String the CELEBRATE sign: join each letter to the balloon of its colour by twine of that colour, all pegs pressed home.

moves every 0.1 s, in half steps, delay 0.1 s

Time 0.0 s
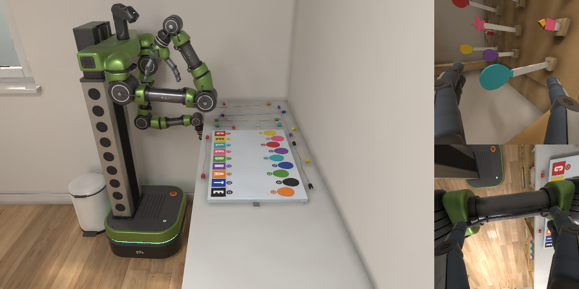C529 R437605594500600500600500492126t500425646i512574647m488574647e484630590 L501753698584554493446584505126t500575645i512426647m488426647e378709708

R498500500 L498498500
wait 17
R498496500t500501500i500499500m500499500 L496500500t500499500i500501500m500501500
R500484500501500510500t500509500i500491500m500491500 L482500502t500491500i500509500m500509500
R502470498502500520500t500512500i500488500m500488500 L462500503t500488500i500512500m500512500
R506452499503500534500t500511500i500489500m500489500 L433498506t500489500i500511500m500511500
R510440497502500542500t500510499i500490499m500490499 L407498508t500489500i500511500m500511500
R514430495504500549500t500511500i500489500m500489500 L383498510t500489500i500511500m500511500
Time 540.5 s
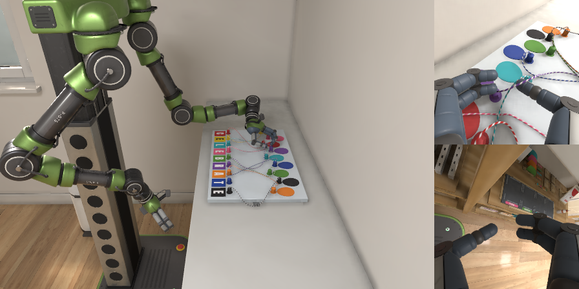C529 R451711469558572463519443420026t500478629i512521630m488521631e353617448 L556675556554550432420507441025t500522630i512479631m488480631e455646591

L504530500
L506530499m500497502
L506528503
L503526506500500504500m500495504
L499518508m500495505
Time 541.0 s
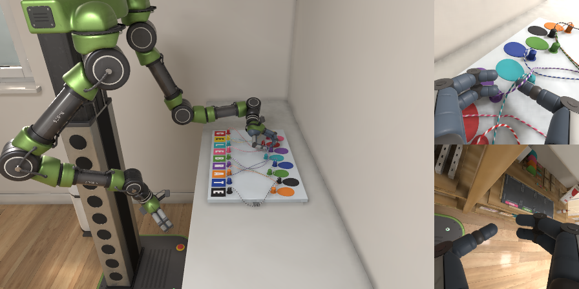C529 R451711468558572463519443420026t500478629i512521630m488521631e353617448 L557677556554550432419508441024t500522630i512479631m488482627e456645591

L491518507m500494506
L490518503
L492518499m500493507
Lm500493506
L502520500
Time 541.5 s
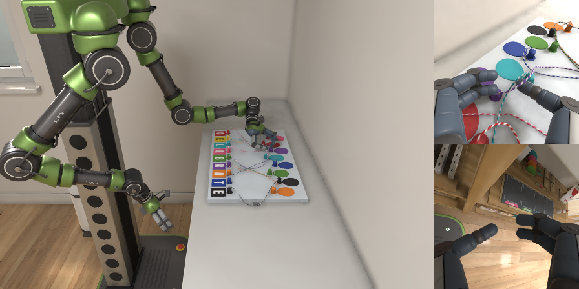C529 R450711468558572463519443420026t500478629i512521630m488521631e353617448 L556677557554550432419508442025t500522630i512479631m488480629e456646591

hold
Lm500493506
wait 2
L500508500500500502500t500508500i500492500m500482506
L496496502t500516507i500483507m500469511
L483492511500500500500t500518513i500482513m500460516
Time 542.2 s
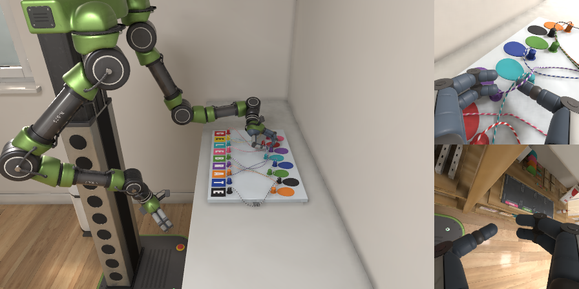C529 R450711469558572463519443420026t500478629i512521630m488521631e353618448 L556677556554551433419509442031t500525630i512476631m488479630e455646590

L470490521m500472512
L449486534498494498500t500509508i500491508m500497505
L434488544498486500500m500510501
L421488555500478500500m500512500
L421486559498476500500
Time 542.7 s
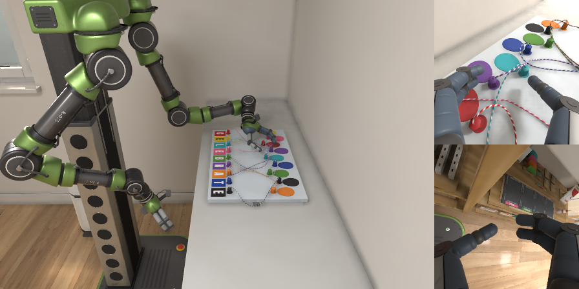C529 R451711469558572463519443420026t500478629i512521630m488521631e353617448 L549676562557551435422508438072t500544644i512457645m488452646e445649590

L437472549495476493500
L461454529491476487500
L487428507485480483500
L503410492482486480500
L512404483479496482500
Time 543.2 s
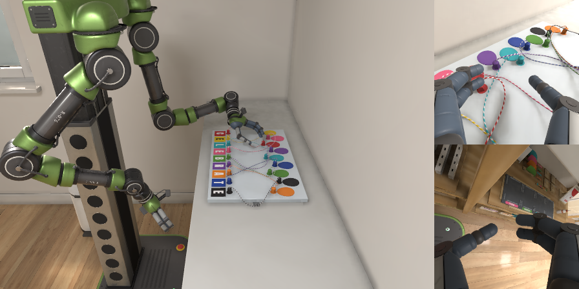C529 R451711469558572463519443420026t500478629i512521630m488521631e353617448 L540668569569544442433509426071t500544644i512457645m488457645e431651588

L516408481481506486500
L518424481487512491500
L515442485490516495500
L509464489
hold
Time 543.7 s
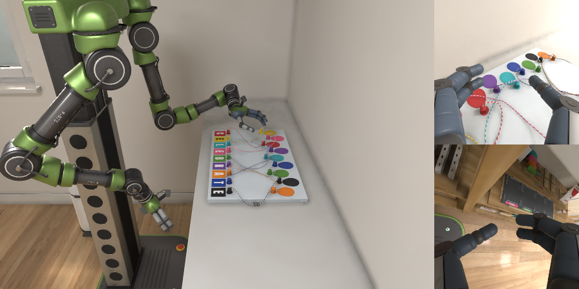C529 R451711469558572463519443420026t500478629i512521630m488521631e353617448 L543652565569532436430507429071t500544644i512457645m488457645e437651589

hold
hold
hold
hold
hold
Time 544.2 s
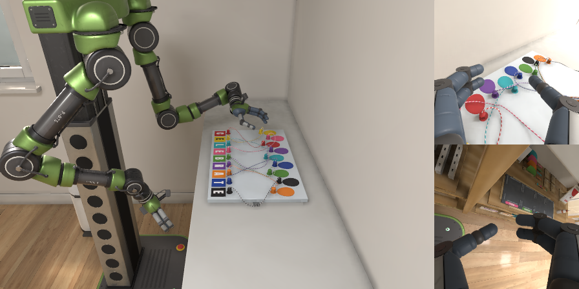C529 R451711469558572463519443420026t500478629i512521630m488521631e353617448 L543650565568532434429506430071t500544644i512457645m488457645e437650589

hold
L500500500
hold
L500500500
hold
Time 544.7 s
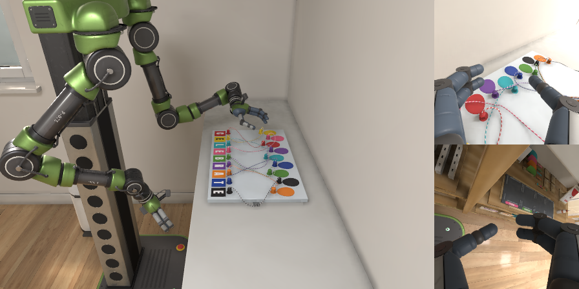C529 R451711469558572463519443420026t500478629i512521630m488521631e353617448 L543650565568532434429506430071t500544644i512457645m488457645e437650589

hold
hold
hold
hold
hold
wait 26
done
